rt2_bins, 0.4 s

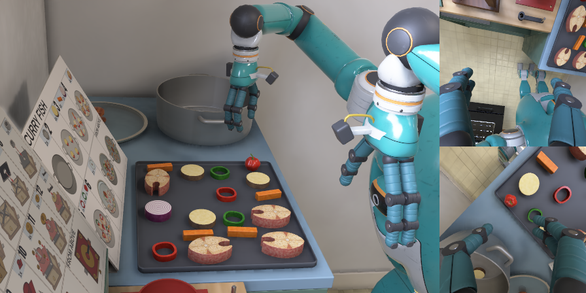R 369 -327 135, -7 4 -100, 69 72 -2, 67, tips 0 -43 146, 12 41 146, -12 42 146. L 376 244 264, 0 0 -100, 0 -100 0, 126, tips 0 75 145, 12 -74 147, -12 -74 147. Base. Camera 776 783 651, -27 -85 -45, -96 26 8

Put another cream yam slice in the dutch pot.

0 113 188 97 129 129 130 118 128 128 128 128 128 128 128 128 128 128 128 128 128 128 128 0 128 128 128 128 128 128 128 128 128 128 128 128
